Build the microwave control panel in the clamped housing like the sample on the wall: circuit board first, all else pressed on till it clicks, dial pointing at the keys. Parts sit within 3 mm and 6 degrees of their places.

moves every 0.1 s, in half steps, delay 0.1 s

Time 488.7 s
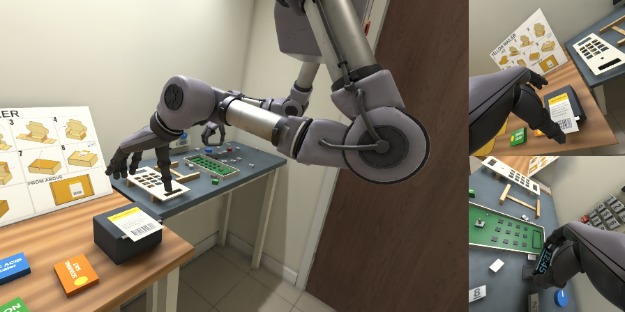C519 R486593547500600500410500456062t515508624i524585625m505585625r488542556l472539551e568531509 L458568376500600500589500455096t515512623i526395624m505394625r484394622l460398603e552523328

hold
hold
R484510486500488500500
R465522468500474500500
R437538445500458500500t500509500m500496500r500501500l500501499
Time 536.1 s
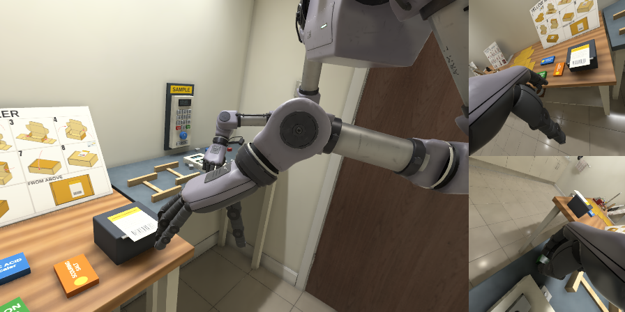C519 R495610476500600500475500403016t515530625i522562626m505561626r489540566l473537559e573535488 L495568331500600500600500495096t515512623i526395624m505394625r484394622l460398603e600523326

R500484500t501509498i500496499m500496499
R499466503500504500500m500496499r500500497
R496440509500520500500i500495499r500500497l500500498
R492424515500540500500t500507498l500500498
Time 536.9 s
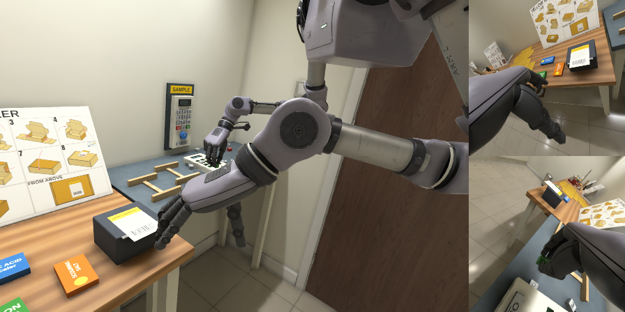C519 R492592482501600500433501426014t515532624i522561626m505561625r489540559l473537554e586526499 L495568332500600500600500495096t515512623i526395624m505394625r484394622l460398603e600523325

R485500531501580502500
R485502528501576502500r500501499l500501499
R489502522501560502500
R494504514503538501500
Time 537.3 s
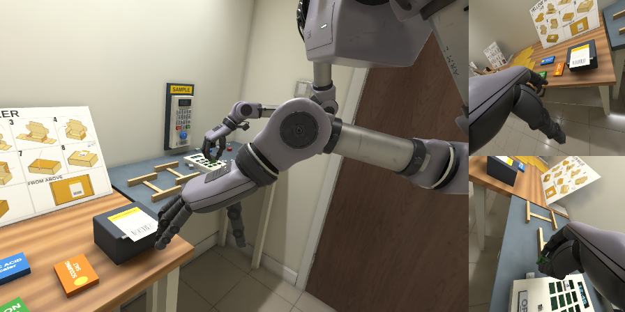C519 R489591488500600499404500474014t515532624i522561626m505561625r488541558l473539552e591528490 L495568331500600500600500495096t515512623i526395624m505394625r484394622l460398603e600523326

R496504509502520499500
hold
hold
hold
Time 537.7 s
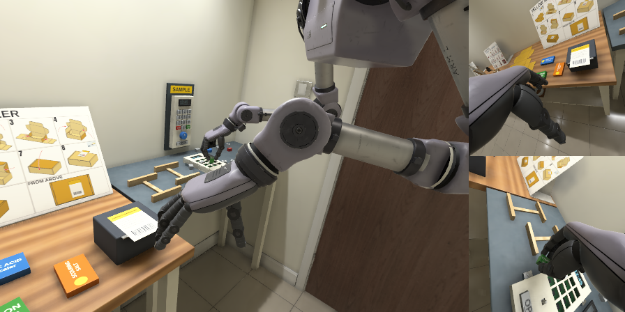C519 R488592489500600499401500486014t515532624i522561626m505561625r488542557l472539552e591529487 L495568332500600500600500495096t515512623i526395624m505394625r484394622l460398603e600523326

B501500499
B505501491
B512503477
B521504461
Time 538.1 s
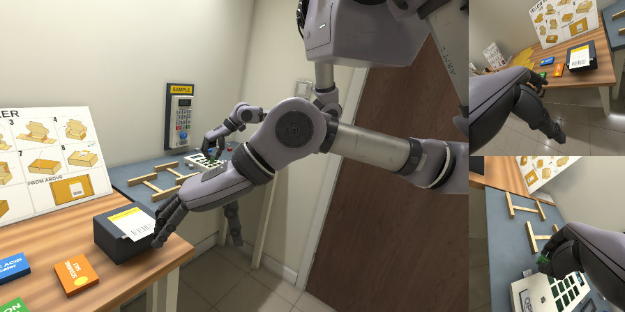C519 R489592490500600500401500488014t515532624i522561626m505561625r488542557l472539552e591529487 L493569333500600500600500493096t515512623i526395624m505394625r484394622l460398603e599523325

B529505446
B535506437
B538507431
Rt502507498r500501500 B538507430
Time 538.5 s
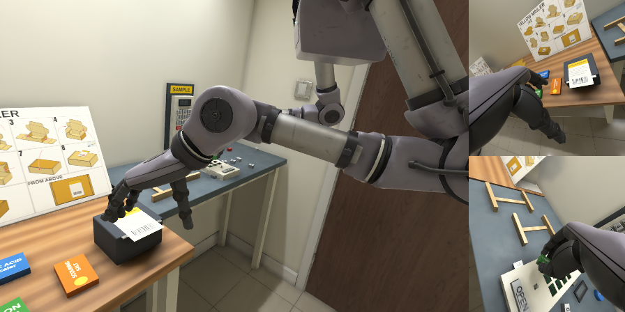C519 R491592501500600499400500507014t515532624i522561626m505561625r488542557l472539552e592529478 L465568346500600500597500475096t515512623i526395624m505394625r484394622l460398603e567523319

B536506432
B533505440
B525504454
R502500499502500499500 B517503468
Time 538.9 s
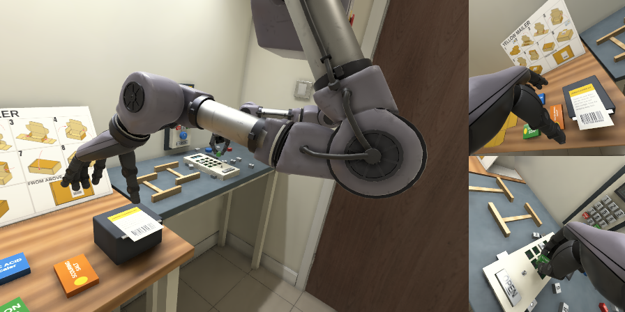C519 R495592511500600499403500523014t516532624i522561626m505560625r488542557l472539552e591529472 L444568362500600500591500459096t515512623i526395624m505394625r484394622l460398603e543523318

B508502484
hold
hold
hold
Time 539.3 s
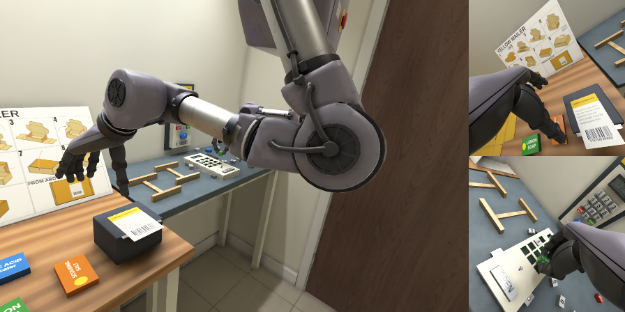C519 R497592513500600500404500527014t516532624i522562626m505560625r488542557l472539552e590529469 L439568366500600500589500455096t515512623i526395624m505394625r484394622l460398603e533523318

R500500500
hold
hold
hold
R500508504500510500500
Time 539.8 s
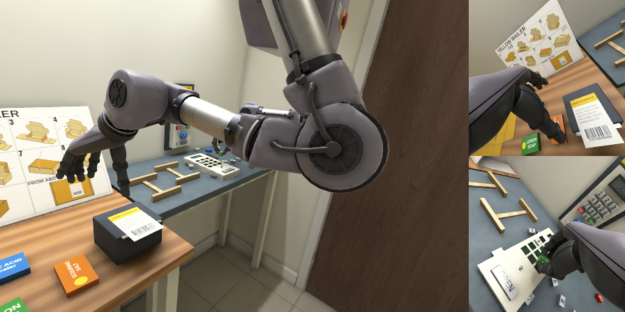C519 R497592513500600500404500527014t516532624i522562626m505560625r488542557l472539552e590529469 L439568366500600500589500455096t515512623i526395624m505394625r484394622l460398603e533523318

R498516510500522500500
R497528515500538500500t500507498m500497499
R495536521500548500500
R496534518500542500500
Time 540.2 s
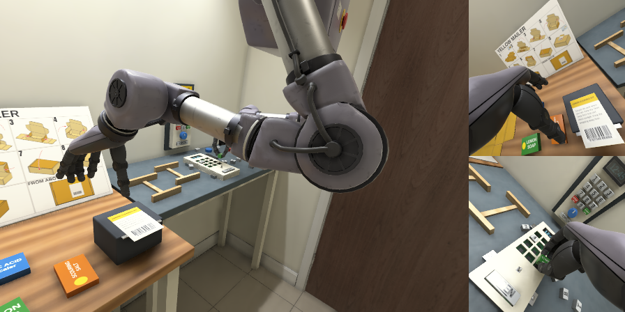C519 R496596516500600500412500547014t515532624i522561626m505560625r488542557l472539552e587532465 L439568366500600500589500455096t515512623i526395624m505394625r484394622l460398603e533523318

R498524513502530499500
R501516506
R501512502
R500506500
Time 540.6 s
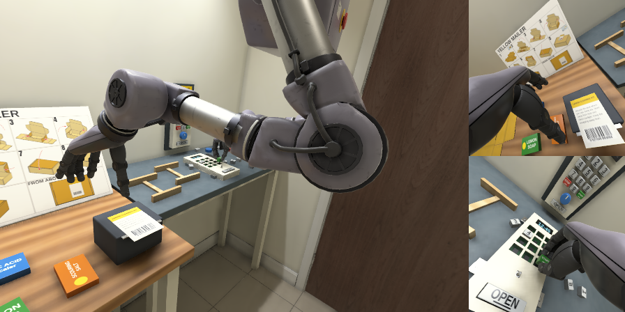C519 R496601518500600500421500562014t515532624i522561626m505561625r488542557l472539552e581534460 L439568366500600500589500455096t515512623i526395624m505394625r484394622l460398603e533523318

R500504500501502502500
R500504500
R500502500500500500500
hold
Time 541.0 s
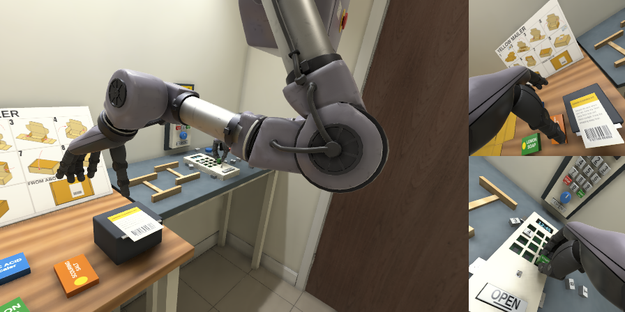C519 R496602518500600500422500562014t515532624i522561626m505561625r488542557l472539552e581535459 L439568366500600500589500455096t515512623i526395624m505394625r484394622l460398603e533523318

hold
hold
R500504500499494503500
R500510500501488506500t500505499i500497499m500497499
R502512499t500502500i500499500m500499500
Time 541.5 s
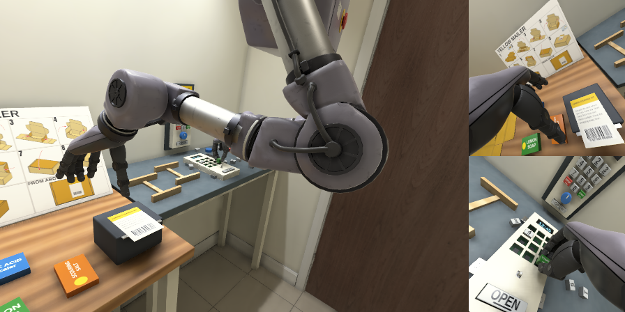C519 R496602518499600500421499561014t515532624i522561626m505561625r488542557l472539552e581535460 L439568366500600500589500455096t515512623i526395624m505394625r484394622l460398603e533523318

R502512499501496502500t500499500i500501500m500501500
R500512500
R501512502t500499500i500501500m500501500
Ri500501500m500501500
